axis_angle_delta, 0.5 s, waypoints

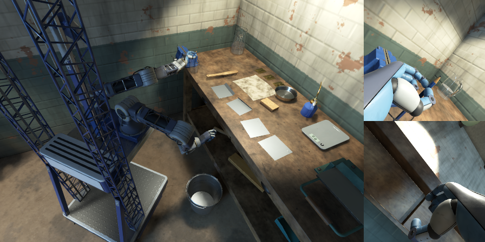R 432 -600 740, 63 -63 -46, 32 -33 89, 29, tips 13 11 91, 13 68 92, 5 36 63, -8 34 56. L 905 -270 1025, 64 -77 2, -76 -64 -7, 0, tips 15 -29 90, 16 -43 92, 5 -37 56, -8 -35 49. Camera -486 -771 1822, 64 28 -72, 41 -91 1

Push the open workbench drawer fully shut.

right position: 0.0 0.0 0.1; rotation: 0.70 0.69 -0.20 0.8; gripper: 2.9; thumb: 0.0 0.0 0.1; index: 0.0 0.1 0.0; middle: 0.0 0.0 -0.1; ring: 0.0 0.0 0.0
left position: -0.5 -0.4 -1.6; rotation: 0.48 0.66 0.58 0.8; thumb: 0.1 -0.4 -0.1; index: 0.0 0.4 -0.2; middle: 0.0 0.0 0.0; ring: 0.0 0.1 0.1
